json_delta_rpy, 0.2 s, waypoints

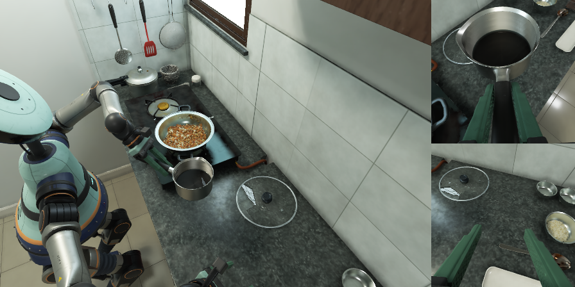R 454 -638 272, 72 15 -68, 21 -98 0, 66. L 410 -220 279, 47 -50 -73, -71 -71 3, 25. Camera 291 -824 997, 32 63 -71, 89 -45 0

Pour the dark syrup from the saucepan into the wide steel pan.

{"right": {"position": {"x": -0.2, "y": 0.4, "z": 0.5}, "rotation": {"roll": -0.1, "pitch": 0.0, "yaw": 0.0}}, "left": {"position": {"x": 12.7, "y": 39.0, "z": 1.5}, "rotation": {"roll": -0.2, "pitch": -0.5, "yaw": 9.0}, "grip": 0.00}}
